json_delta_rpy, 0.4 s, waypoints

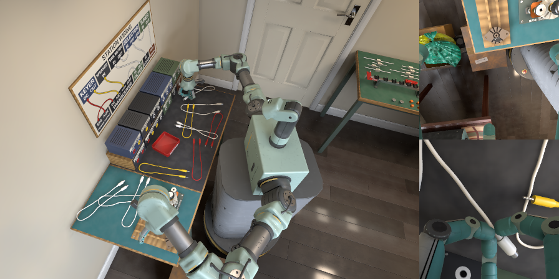R 369 -599 28, 0 0 -100, 40 92 0, 2, tips 0 -1 132, 12 8 132, -9 5 131. L 458 280 310, 0 0 -100, 0 -100 0, 142, tips 0 82 147, 71 -41 147, -71 -41 147. Base. Camera 359 513 1190, -8 -56 -83, -100 6 5

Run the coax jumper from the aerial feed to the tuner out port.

{"right": {"position": {"x": -0.1, "y": 0.2, "z": 8.5}, "rotation": {"roll": 0.0, "pitch": 0.1, "yaw": 0.1}, "grip": 0.00, "thumb": {"thumb_x": 0.0, "thumb_y": 5.7, "thumb_z": -3.8}, "index": {"index_x": -8.9, "index_y": -6.1, "index_z": -6.2}, "middle": {"middle_x": 5.9, "middle_y": -3.1, "middle_z": -3.9}}, "left": {"position": {"x": 0.0, "y": 0.1, "z": 0.0}}, "base": {"forward": 0.0, "left": 0.1, "turn_left": 0.0}}
